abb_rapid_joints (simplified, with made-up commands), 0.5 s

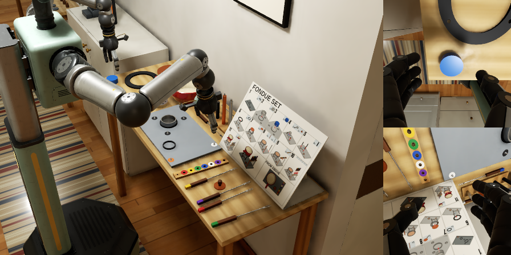R joints 127 83 -116 110 -79 13 38, 483 -424 201, 25 24 -94, 13 95 27, 79, tips 0 -49 145, 23 47 147, 0 47 147, -23 47 146. L joints 126 71 -134 126 -74 2 -134, 406 368 102, 4 0 -100, -8 -100 0, 88, tips 0 56 146, 23 -50 147, 0 -50 147, -23 -50 147. Torso joints 719. Base. Camera -223 -1559 1135, 39 71 -59, 87 -49 -1
T_ROB_R: MoveAbsJ [126.7,83.1,-115.8,110.1,-79.1,13.1,38.4], v10, fine, tool0;
T_ROB_R: g_MoveTo 78.8;
T_ROB_R: Set_thumb [0.0,-49.1,144.7];
T_ROB_R: Set_index [23.0,46.9,146.6];
T_ROB_R: Set_middle [0.0,47.4,146.6];
T_ROB_R: Set_ring [-23.0,46.6,146.3];
T_ROB_L: MoveAbsJ [126.2,70.9,-134.2,125.9,-74.3,1.9,-133.7], v10, fine, tool0;
T_ROB_L: g_MoveTo 88.2;
T_ROB_L: Set_thumb [0.0,56.3,145.7];
T_ROB_L: Set_index [23.0,-49.6,146.9];
T_ROB_L: Set_middle [0.0,-49.6,146.9];
T_ROB_L: Set_ring [-23.0,-49.6,146.9];
Set_torso [719.2];
Set_base [0.0,0.0,0.0];

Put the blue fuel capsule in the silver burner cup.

T_ROB_R: MoveAbsJ [126.6,83.2,-115.9,110.1,-78.9,13.1,38.3], v10, fine, tool0;
T_ROB_R: g_MoveTo 78.4;
T_ROB_R: Set_thumb [0.0,-49.0,144.8];
T_ROB_R: Set_index [23.0,46.9,146.7];
T_ROB_R: Set_ring [-23.0,47.0,146.3];
T_ROB_L: MoveAbsJ [117.4,68.2,-132.8,127.7,-72.0,-3.6,-132.1], v100, fine, tool0;
T_ROB_L: g_MoveTo 79.1;
T_ROB_L: Set_thumb [0.0,50.1,144.7];
T_ROB_L: Set_index [23.0,-46.6,146.9];
T_ROB_L: Set_middle [0.0,-46.6,146.9];
T_ROB_L: Set_ring [-23.0,-46.6,146.9];
Set_torso [720.3];
Set_base [-0.1,0.1,0.0];
